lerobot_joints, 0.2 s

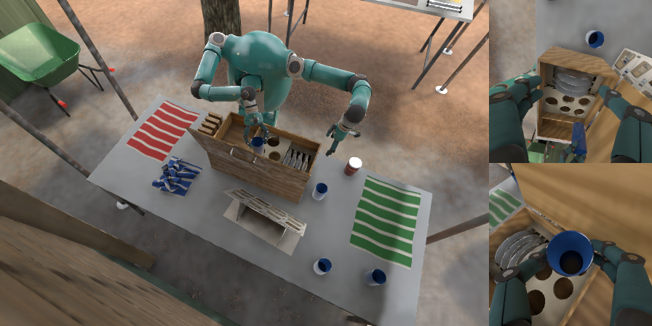R joints 91 12 -55 92 46 -82 142, 477 208 348, 55 44 -71, 63 -78 1, 56, tips 0 -38 145, 12 35 146, -12 36 146. L joints 50 98 -22 81 -72 109 16, 372 525 386, 0 -17 -99, 99 17 -3, 86, tips 0 52 146, 12 -51 147, -12 -51 146. Torso joints 487. Base. Camera 1118 477 1382, -43 -23 -87, -42 91 -3
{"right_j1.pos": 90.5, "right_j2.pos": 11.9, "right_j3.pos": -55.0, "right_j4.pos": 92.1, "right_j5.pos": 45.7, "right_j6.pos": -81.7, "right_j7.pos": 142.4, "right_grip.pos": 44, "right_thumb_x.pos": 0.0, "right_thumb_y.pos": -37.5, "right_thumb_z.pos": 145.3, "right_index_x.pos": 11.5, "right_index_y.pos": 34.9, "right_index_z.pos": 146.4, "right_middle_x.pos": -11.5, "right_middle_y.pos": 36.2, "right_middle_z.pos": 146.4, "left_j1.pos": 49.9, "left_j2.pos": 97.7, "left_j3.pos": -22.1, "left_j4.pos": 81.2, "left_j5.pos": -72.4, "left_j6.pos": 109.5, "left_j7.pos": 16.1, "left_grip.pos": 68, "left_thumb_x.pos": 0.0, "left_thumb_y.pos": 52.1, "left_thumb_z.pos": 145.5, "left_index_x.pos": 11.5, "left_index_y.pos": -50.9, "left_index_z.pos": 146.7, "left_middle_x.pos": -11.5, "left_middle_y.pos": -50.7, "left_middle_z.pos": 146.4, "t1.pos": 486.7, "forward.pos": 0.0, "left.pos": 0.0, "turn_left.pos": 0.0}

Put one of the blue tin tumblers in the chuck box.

{"right_j1.pos": 94.0, "right_j2.pos": 4.5, "right_j3.pos": -56.1, "right_j4.pos": 80.6, "right_j5.pos": 43.7, "right_j6.pos": -79.4, "right_j7.pos": 143.1, "right_grip.pos": 33, "right_thumb_x.pos": 0.0, "right_thumb_y.pos": -18.9, "right_thumb_z.pos": 141.5, "right_index_x.pos": 11.5, "right_index_y.pos": 20.4, "right_index_z.pos": 143.7, "right_middle_x.pos": -11.5, "right_middle_y.pos": 20.6, "right_middle_z.pos": 143.6, "left_j1.pos": 49.9, "left_j2.pos": 97.7, "left_j3.pos": -22.1, "left_j4.pos": 81.1, "left_j5.pos": -72.3, "left_j6.pos": 109.5, "left_j7.pos": 16.1, "left_grip.pos": 68, "left_thumb_x.pos": 0.0, "left_thumb_y.pos": 52.3, "left_thumb_z.pos": 145.5, "left_index_x.pos": 11.5, "left_index_y.pos": -51.4, "left_index_z.pos": 146.5, "left_middle_x.pos": -11.5, "left_middle_y.pos": -51.1, "left_middle_z.pos": 146.3, "t1.pos": 486.7, "forward.pos": 0.0, "left.pos": 0.0, "turn_left.pos": 0.0}
